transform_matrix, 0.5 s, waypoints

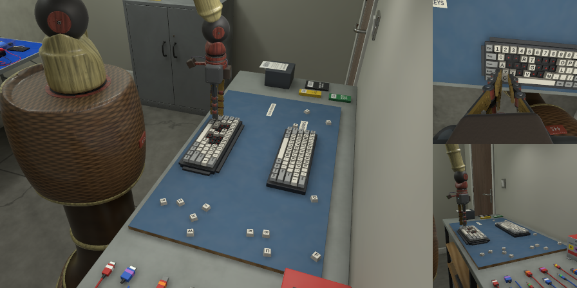R 421 142 81, 0 1 -100, -10 -99 -1, 14. Base. Camera 531 -876 657, -9 82 -57, 99 11 0
matrix: 0.995 -0.104 0.003 0.421 -0.104 -0.995 0.009 0.142 0.002 -0.009 -1.000 0.081; gripper: 0.014
base: 0.000 0.000 0.000

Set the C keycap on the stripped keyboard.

matrix: 0.972 -0.233 0.002 0.418 -0.233 -0.972 -0.003 0.104 0.002 0.002 -1.000 0.072; gripper: 0.009
